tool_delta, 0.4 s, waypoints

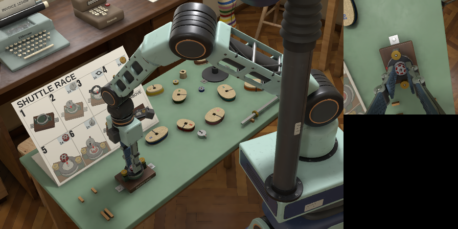R -214 975 929, 0 100 0, 67 0 -75, 23. Base. Camera 1042, -6 65 76, 100 10 0

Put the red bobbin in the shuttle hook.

R500500501500500501510 B500500500
